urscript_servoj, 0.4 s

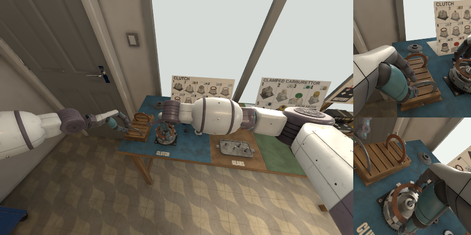R joints 92 24 -91 112 40 -76 69, 612 121 87, -6 -4 -100, 92 39 -7, 71, tips 21 -4 154, 22 118 155, 9 56 78. L joints 91 87 -96 119 68 -20 52, 590 349 112, 5 -50 -86, -100 0 -5, 12, tips 21 -42 153, 30 -74 155, 6 -74 155. Torso joints 497. Base. Head 6 46. Camera 186 9 645, 69 8 -72, 11 -99 0
servoj([1.6081, 0.4220, -1.5845, 1.9561, 0.7055, -1.3306, 1.2099]) # right
rq_move(103) # right
set_thumb([0.021, -0.004, 0.154]) # right
set_index([0.022, 0.118, 0.155]) # right
set_middle([0.009, 0.056, 0.078]) # right
servoj([1.5822, 1.5109, -1.6702, 2.0826, 1.1813, -0.3435, 0.9008]) # left
rq_move(229) # left
set_thumb([0.021, -0.042, 0.153]) # left
set_index([0.030, -0.074, 0.155]) # left
set_middle([0.006, -0.074, 0.155]) # left
set_torso([0.497])
set_base([0.000, 0.000, 0.0000])
set_head([0.1092, 0.7991])

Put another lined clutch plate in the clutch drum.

servoj([1.6066, 0.4215, -1.5851, 1.9562, 0.7051, -1.3313, 1.2107]) # right
rq_move(134) # right
set_thumb([0.021, 0.000, 0.154]) # right
set_index([0.022, 0.116, 0.156]) # right
set_middle([0.009, 0.055, 0.079]) # right
servoj([1.5743, 1.5038, -1.6707, 2.0820, 1.1479, -0.3390, 0.9312]) # left
set_index([0.030, -0.075, 0.155]) # left
set_middle([0.006, -0.075, 0.155]) # left
set_base([0.000, 0.000, -0.0003])
set_head([0.1075, 0.7990])
